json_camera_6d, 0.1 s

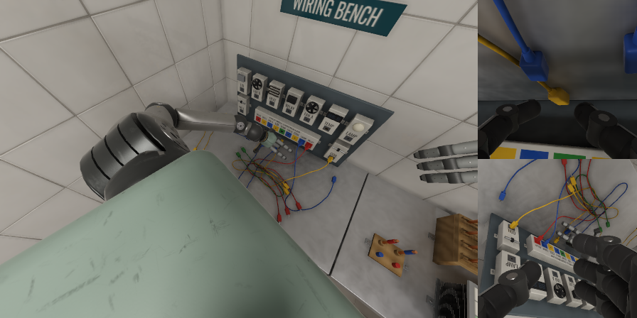R 392 12 317, -25 17 95, -96 7 -26, 27, tips 0 -23 145, 23 21 146, 0 21 146, -23 21 146. L 203 -92 869, 60 11 79, -52 -70 49, 28, tips 0 24 145, 23 -102 129, 0 -22 146, -23 -99 132. Base. Camera 1572, 0 -54 -84
{"right": {"position": [0.392, 0.012, 0.317], "rotation": [0.114, 0.982, -0.147, -0.962, 0.073, -0.262], "gripper": 0.027, "thumb": [0.000, -0.023, 0.145], "index": [0.023, 0.021, 0.146], "middle": [0.000, 0.021, 0.146], "ring": [-0.023, 0.021, 0.146]}, "left": {"position": [0.203, -0.092, 0.869], "rotation": [-0.603, 0.710, 0.365, -0.523, -0.696, 0.492], "gripper": 0.028, "thumb": [0.000, 0.024, 0.145], "index": [0.023, -0.102, 0.129], "middle": [0.000, -0.022, 0.146], "ring": [-0.023, -0.099, 0.132]}, "base": [0.000, 0.000, 0.000]}

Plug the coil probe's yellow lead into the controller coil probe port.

{"right": {"position": [0.392, 0.012, 0.317], "rotation": [0.114, 0.983, -0.147, -0.962, 0.072, -0.262], "gripper": 0.027, "thumb": [0.000, -0.023, 0.144], "index": [0.023, 0.022, 0.146], "middle": [0.000, 0.022, 0.146], "ring": [-0.023, 0.022, 0.146]}, "left": {"position": [0.217, -0.092, 0.881], "rotation": [-0.592, 0.723, 0.355, -0.545, -0.684, 0.485], "gripper": 0.031, "thumb": [0.000, 0.026, 0.145], "index": [0.023, -0.102, 0.129], "middle": [0.000, -0.024, 0.146], "ring": [-0.023, -0.103, 0.129]}, "base": [0.000, 0.000, 0.000]}
